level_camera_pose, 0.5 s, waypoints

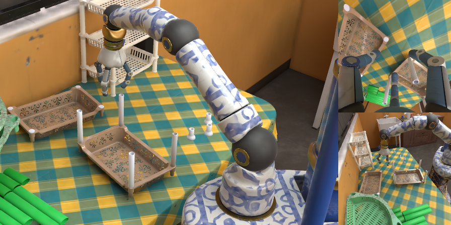R -141 952 1586, -7 99 7, 72 10 -69, 72, tips 0 -44 147, 38 22 147, -38 22 147. Camera 1119, 3 55 83, 100 -6 0
R465738646493599507572510431072t500500500i500500500m500500500

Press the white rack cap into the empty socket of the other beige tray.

R466734646494600506572508431072t500499500i500501500m499501500
